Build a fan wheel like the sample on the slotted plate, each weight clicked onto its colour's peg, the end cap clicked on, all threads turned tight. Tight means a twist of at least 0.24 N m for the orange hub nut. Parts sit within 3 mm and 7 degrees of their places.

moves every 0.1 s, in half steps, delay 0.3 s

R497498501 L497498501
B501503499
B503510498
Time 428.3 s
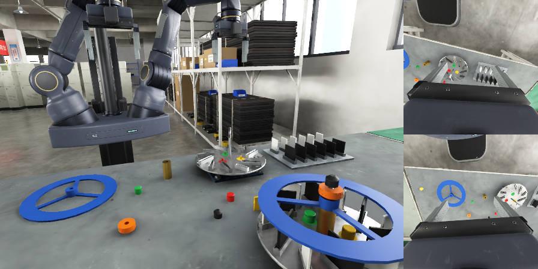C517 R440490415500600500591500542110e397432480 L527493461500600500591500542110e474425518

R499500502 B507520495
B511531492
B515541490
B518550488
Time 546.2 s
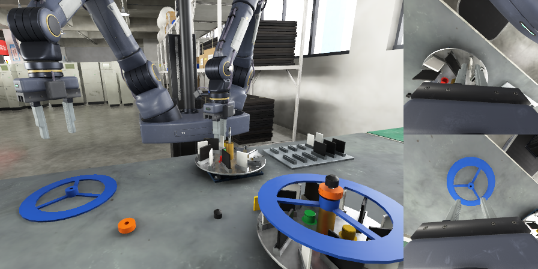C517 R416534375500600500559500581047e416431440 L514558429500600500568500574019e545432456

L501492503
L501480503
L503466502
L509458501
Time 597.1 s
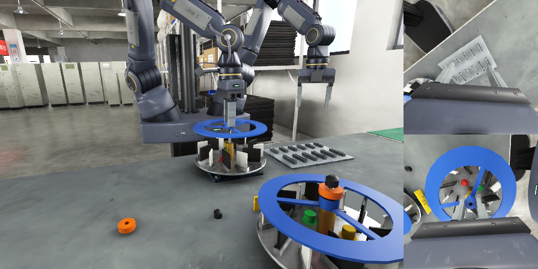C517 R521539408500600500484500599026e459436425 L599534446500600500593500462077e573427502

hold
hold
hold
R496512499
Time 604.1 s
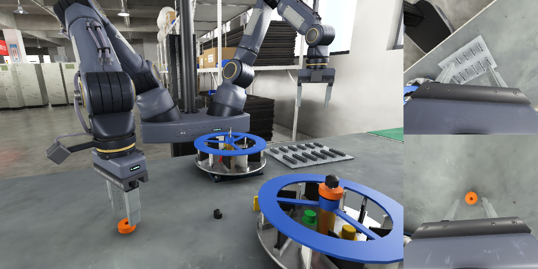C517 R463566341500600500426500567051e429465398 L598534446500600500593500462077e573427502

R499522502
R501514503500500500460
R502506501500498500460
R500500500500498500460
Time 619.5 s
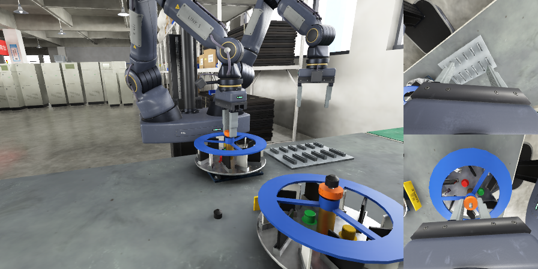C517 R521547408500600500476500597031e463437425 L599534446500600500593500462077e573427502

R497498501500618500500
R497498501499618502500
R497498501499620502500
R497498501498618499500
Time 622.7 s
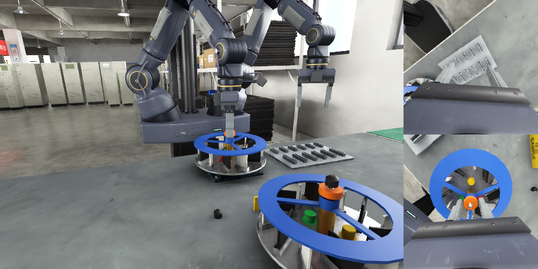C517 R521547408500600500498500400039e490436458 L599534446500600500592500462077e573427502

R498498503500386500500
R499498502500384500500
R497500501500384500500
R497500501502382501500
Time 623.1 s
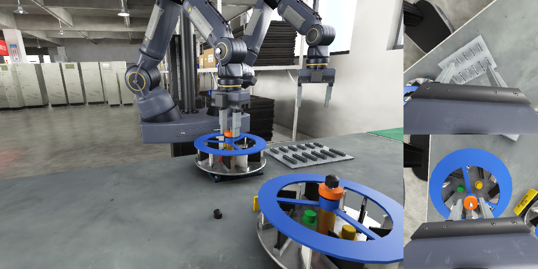C517 R520547408500600499579500438039e481433448 L599534446500600500593500462077e573427502

R497500501502386501500
R499498502500384500500
R499498502501382498500
R496498502500382500500
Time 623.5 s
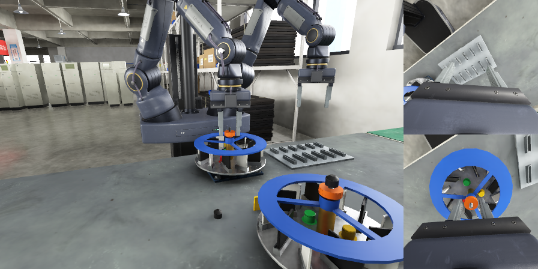C517 R520547408499600500600501505039e476433442 L599534446500600500593500462077e573427502

R497498501500386500500
R499498502500386500500
R497500501500382500500
R497500501500384500500
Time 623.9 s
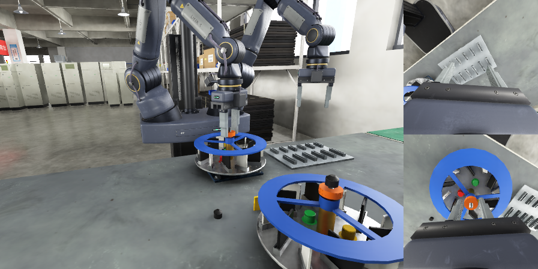C517 R520547408500600500556500583039e469434433 L599534446500600500593500462077e573427502

R496500502500384500500
R499498502500384500500
R499498502500384500500
R499498502500382500500
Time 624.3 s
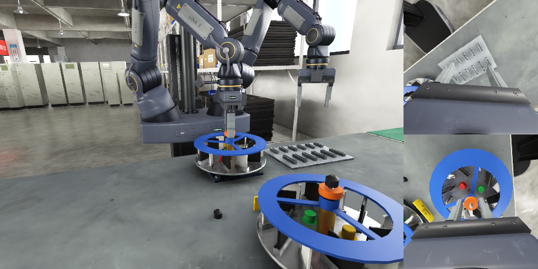C517 R520547408500600500477500597039e464436426 L599534446500600500593500462077e573427502

R497500501500384500500
R497500501500386500500
R497500501500382500500e485518473
R498498503500382500500
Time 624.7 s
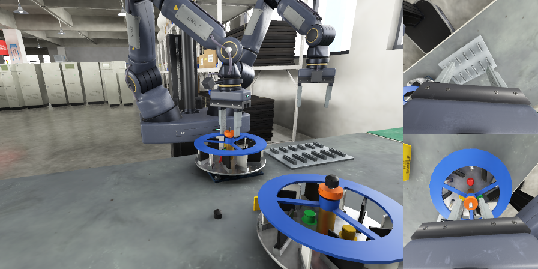C517 R521546408500600500419500559039e460439421 L599534446500600500593500462077e573427502

R498498503500384500500
R499500502500384500500
R497500501500384500500
R499500502500392500461
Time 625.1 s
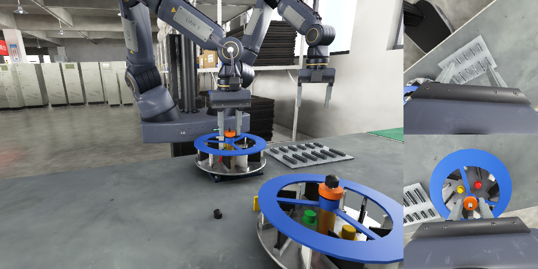C517 R520546408500600500404500471039e456444414 L599534446500600500593500462077e573426502

R499500502500426500500
R499498502500466500500
R497498501500490500500
R497498501500504500500
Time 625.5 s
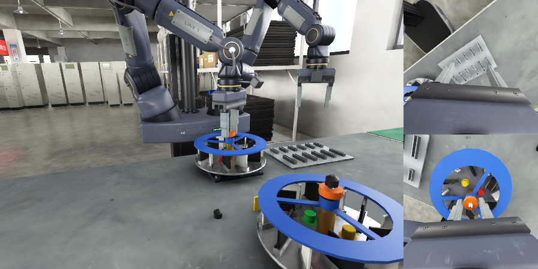C517 R521547408500600500447500415039e453448409 L599534446500600500593500462077e573427502

R497498501500544500500
R497498501500588500500
R497498501500614500500
R497498501500620500500
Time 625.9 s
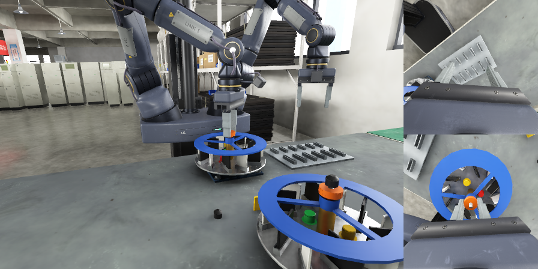C517 R521547408500600500447500415030e453449409 L599534446500600500593500462077e573427502

R497498501500618500500
R497498501500618500500
R497498501498620499500
R497498501497620501500
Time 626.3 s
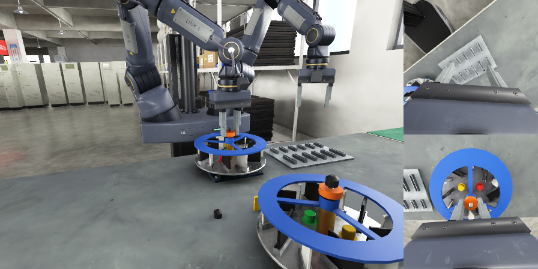C517 R521547408500600500401500486030e457443415 L599534446500600500593500462077e573427502

R497498501499620502500
R497498501500616500500
R497498501500620500500
R497498501500618500500
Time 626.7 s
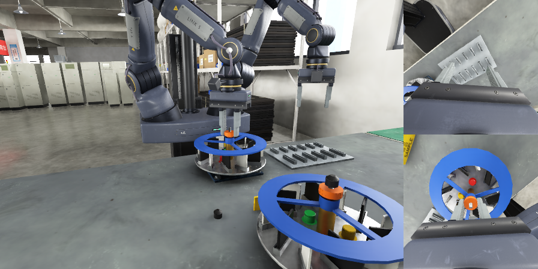C517 R521547408500600500417500556030e460440420 L599534446500600500593500462077e573427502

R497498501500618500500
R497498501500618500500
R497498501499618502500
R497498501499618502500
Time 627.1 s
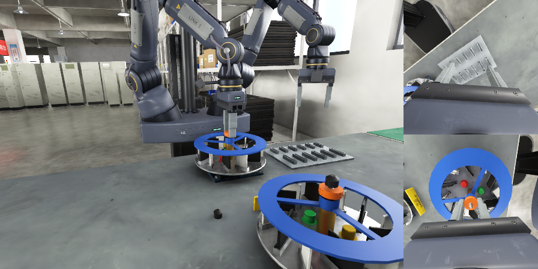C517 R521547408500600500487500599030e464436426 L599534446500600500593500462077e573427502

R497498501500618500500
R497498501497618501500
R497498501497618501500
R497498501500618500500
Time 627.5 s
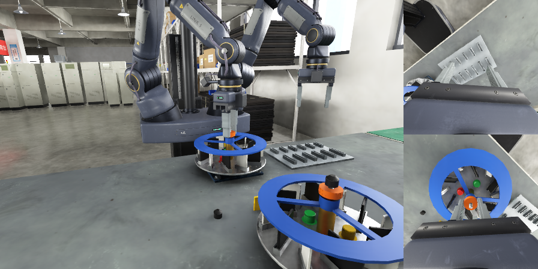C517 R521547408500600500565500576030e469434432 L599534446500600500593500462077e573427502

R497498501500620500500
R497498501499618502500
R497498501499616502500
R497498501499618502500
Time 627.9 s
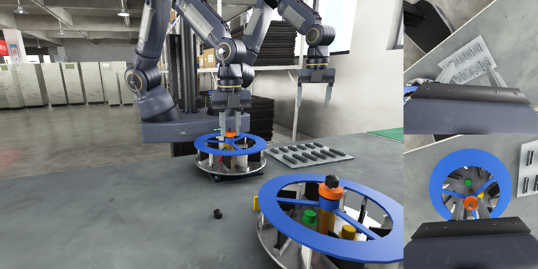C517 R521547408500600500600500503030e475433440 L599534446500600500593500462077e573427502

R497498501500618500500e539508546
R497498501500618500500
R497498501500618500500
R497498501499618502500
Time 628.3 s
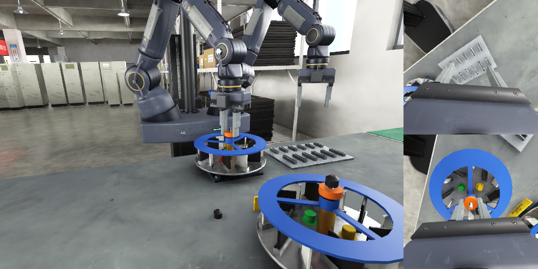C517 R521547408500600500569500428030e481433447 L599534446500600500593500462077e573427502

R497498501499616502500
R497498501500618500500
R497498501500612500500
R497498501500604500500
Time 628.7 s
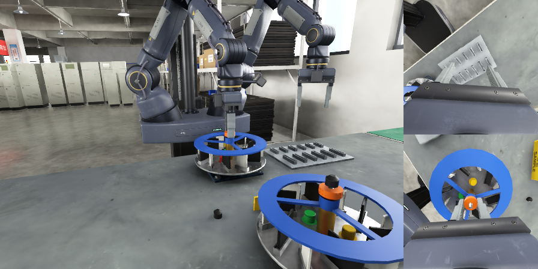C517 R521547408500600500493500400030e489435456 L599534446500600500593500462077e573427502

R497498501500566500500
hold
R497498501499504502500
hold
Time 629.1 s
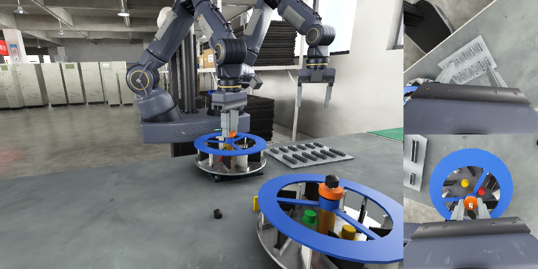C517 R521547408500600500425500434030e497440465 L599534446500600500593500462077e573427502

hold
R497498501500498500510
R497498501500496500509
R497498501499494502500
R496498502500486500500
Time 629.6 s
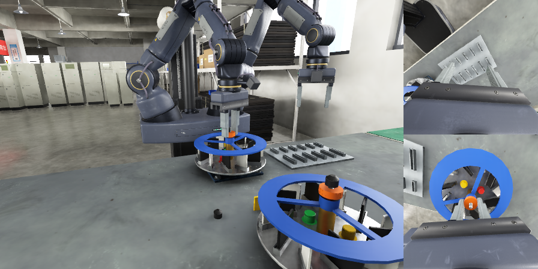C517 R521547408500600500424500435030e497440465 L599534446500600500592500462077e573427502

R498500503500450500500
R496500502500412500500
R497500501500388500500
R497498501500382500500
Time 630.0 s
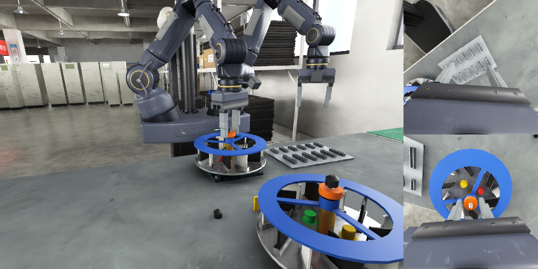C517 R521547408500600500427500431039e497440465 L599534446500600500593500462077e573427502

R499498502500382500500
R499498502501384498500
R499498502501384498500
R497498501500382500500
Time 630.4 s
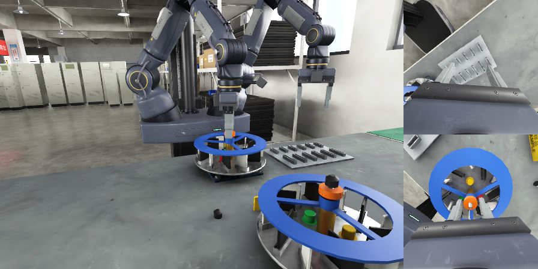C517 R520547408499600500500500400039e489435456 L599534446500600500592500462077e573427502

R497498501500382500500
R499500502500384500500
R497500501500380500500
R496498502500382500500
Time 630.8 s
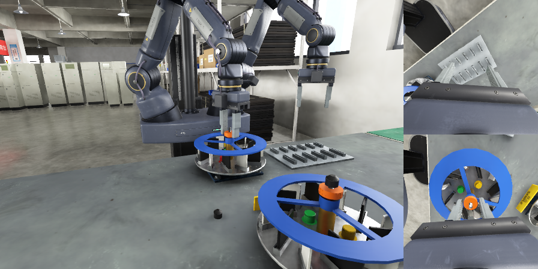C517 R520547408500600500573500432039e481433448 L599534446500600500593500462077e573427502

R496498502500384500500
R499498502502384501500
R499500502502382501500
R499500502500384500500
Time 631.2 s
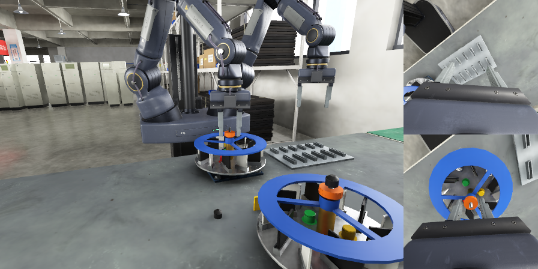C517 R520547408500600499600500499039e476433442 L599534446500600500593500462077e573427502

R496500502500382500500
R497498501500384500500
R497498501500384500500
R499498502500384500500
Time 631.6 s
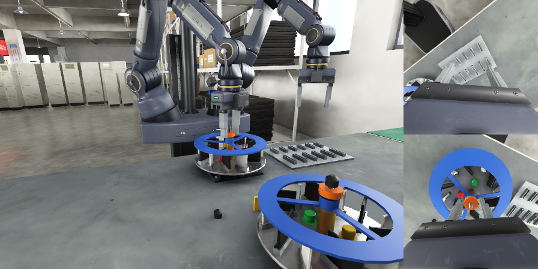C517 R521547408500600500560501580039e469434432 L599534446500600500593500462077e573427502

R499498502500382500500
R499500502502380501500
R497500501502382501500
R497500501500382500500
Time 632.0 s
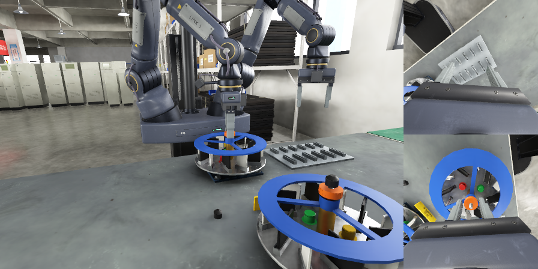C517 R520547408500600499493501600039e465436427 L599534446500600500593500462077e573427502

R496498502501382498500
R498500503500384500500
R499500502500382500500
R499500502500380500500
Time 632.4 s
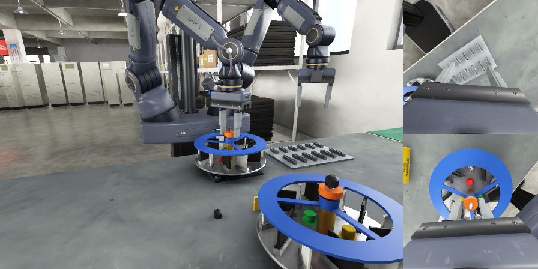C517 R521547408500600500421500561039e460440420 L599534446500600500593500462077e573427502

R497498501500380500500
R497498501500388500461
R499498502500428500500
R499500502500468500500
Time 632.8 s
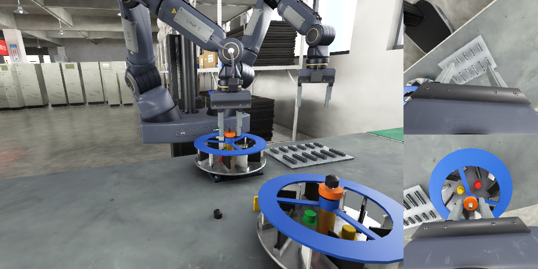C517 R521547408500600500404500473039e455445413 L599534446500600500593500462077e573427502

R499500502500490500500
R497500501500504500500
R497500501500544500500
R497500501500588500500
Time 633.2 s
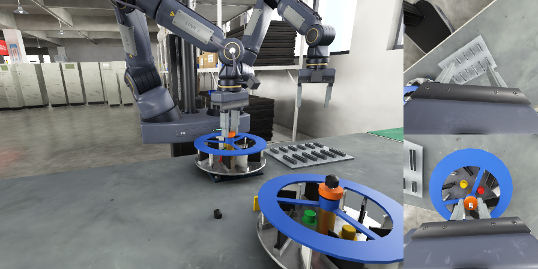C517 R521547408500600500425500434030e454447410 L599534446500600500593500462077e573427502

R497500501500612500500
R497500501500620500500
R497500501498618499500
R497500501498618499500
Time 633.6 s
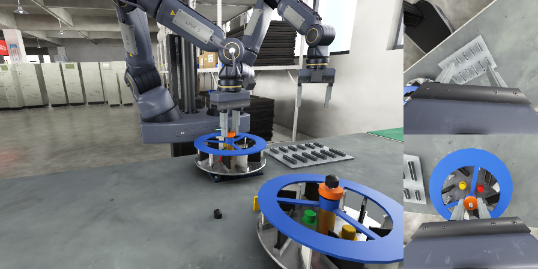C517 R521547408500600500405500468030e456444414 L599534446500600500593500462077e573427502

R497500501500618500500
R497500501500618500500
R497500501500620500500
R497500501499618502500
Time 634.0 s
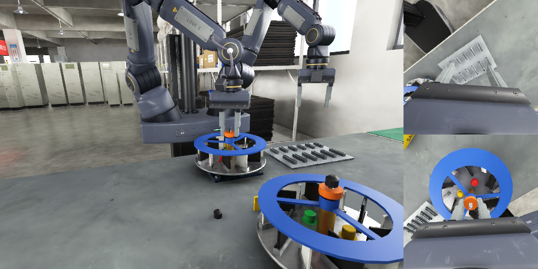C517 R521547408500600500412500548030e460440420 L599534446500600500593500462077e573427502

R497500501499618502500
R497500501499618502500
R497500501498618499500
R497500501498618499500e530486540
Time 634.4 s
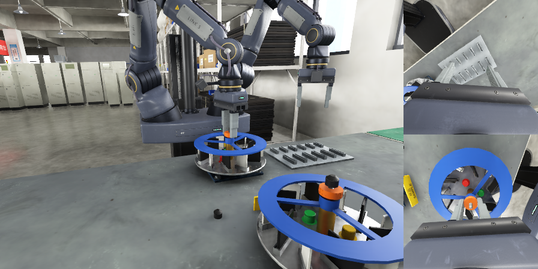C517 R521547408500600500467500595030e463437425 L599534446500600500593500462077e573427502

R497500501497620501500
R497500501499620502500
R497500501500618500500
R497500501500618500500
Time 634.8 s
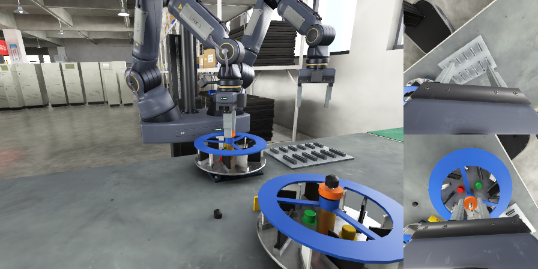C517 R521547408500600500557500582030e470434434 L599534446500600500593500462077e573427502

R497500501499618502500
R497500501499616502500
R497500501499618502500
R497498501500614500500
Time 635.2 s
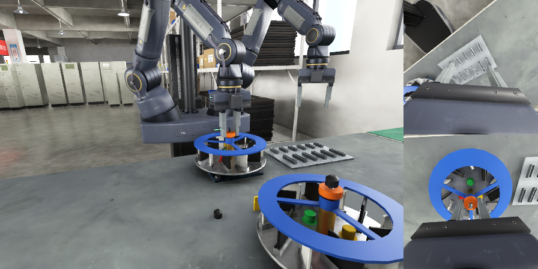C517 R521547408500600500597500522030e474433439 L599534446500600500593500462077e573427502

R497498501500596500500
R497498501500578500500
R497498501499566502500
R497498501499564502500
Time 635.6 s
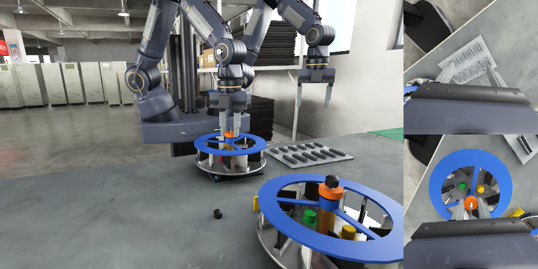C517 R521547408500600500583500444030e481433447 L599534446500600500593500462077e573427502

R497498501500564500500
R497498501500564500500
R497498501500564500500
R497498501500564500500
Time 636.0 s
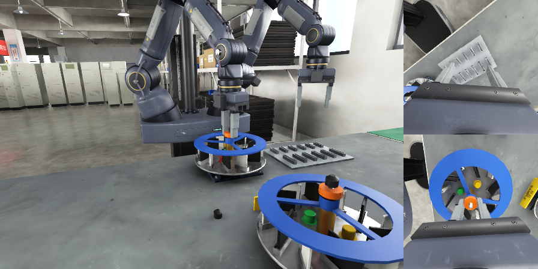C517 R521547408500600500545500411030e485434452 L599534446500600500593500462077e573427502

R497498501500562500500
R497498501500564500500
R497498501500564500500
R497498501500560500500
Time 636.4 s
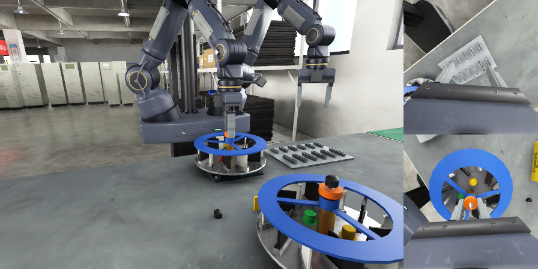C517 R521547408500600500495500400030e490436457 L599534446500600500593500462077e573427502

R497498501500540500500
R497498501500518500500
hold
hold
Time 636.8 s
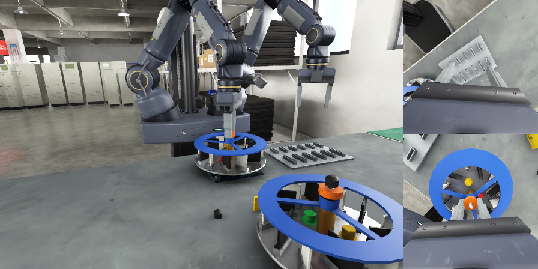C517 R521547408500600500455500411030e493437461 L599534446500600500593500462077e573427502

R497498501500504500510
R497498501500504500509
hold
hold
R498492503
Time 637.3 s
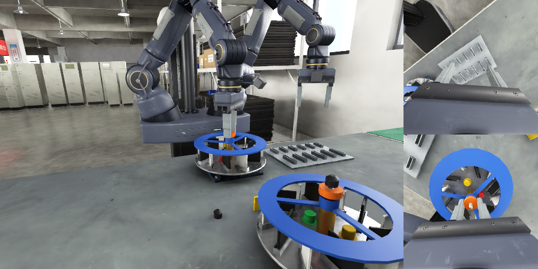C517 R521547408500600500452500412030e493437461 L599534446500600500593500462077e573427502

R498480503
R497466501
R497454501500498500500
R494460488500494500497
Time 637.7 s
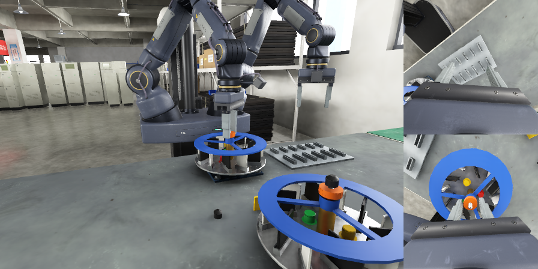C517 R520547408500600500451500413039e493437461 L599534446500600500592500462077e573427502

R490478466500486500500
R482494434500474500500
R475498402500462500500
R469498379500454500500
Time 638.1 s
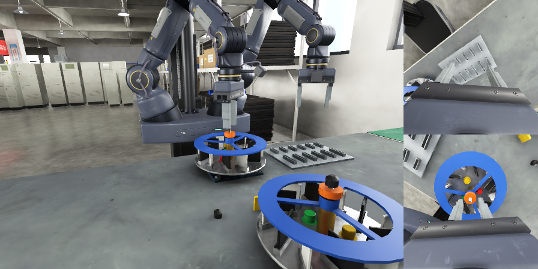C517 R520539407500600500453500412036e490435463 L599534446500600500593500462077e573427502

R465498368500448500500
R464500366498446499500
R464500366498446499500
R468512371498450499500
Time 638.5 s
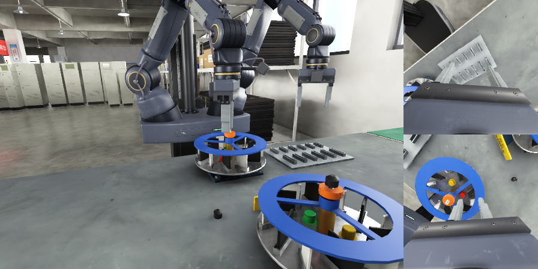C517 R516538389500600500475500403036e488437448 L599534446500600500593500462077e573427502

R471534390500456500500
R478560416500466500500
R485582451498480499500
R495592479498492499500
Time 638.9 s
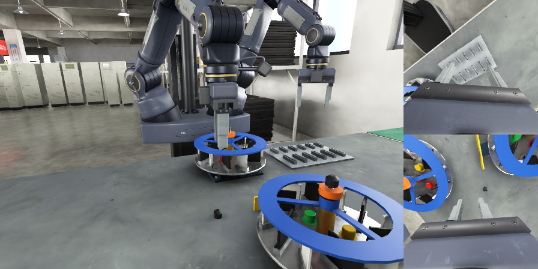C517 R510539362500600500512500401036e484446427 L599534446500600500593500462077e573427502

R498592496
R500572500
R498546503498500499500
R499520502
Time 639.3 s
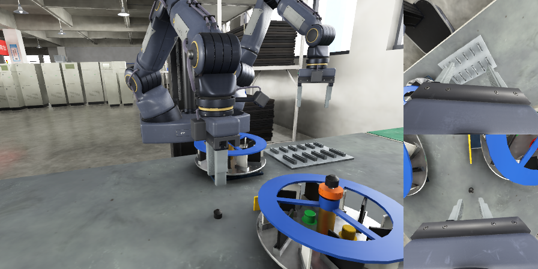C517 R507555349500600500529501404036e484458414 L599534446500600500593500462077e573427502

hold
R499500502
hold
hold
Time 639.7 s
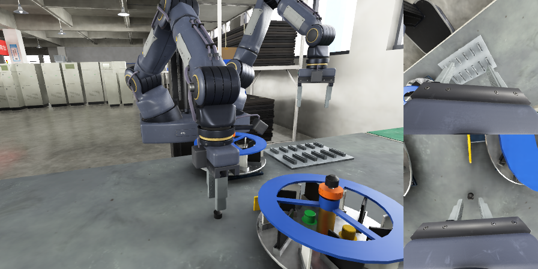C517 R507566349500600500529500404036e486463411 L599534446500600500593500462077e572427502

R499506502
R501516503
R501528503
R499530502
R497526501
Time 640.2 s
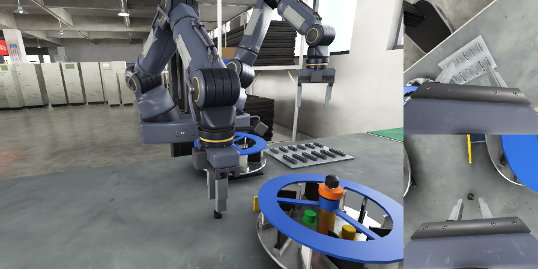C517 R507567349500600500529500404036e486464411 L599534446500600500593500462077e573427502

R497516501500500500464
R499508502
hold
hold
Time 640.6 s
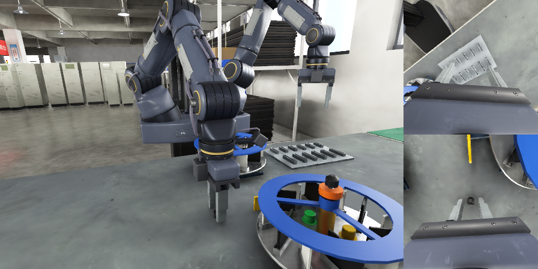C517 R507572349500600500529500404036e487467410 L599534446500600500593500462077e573427502

hold
hold
R499496502
R499486502
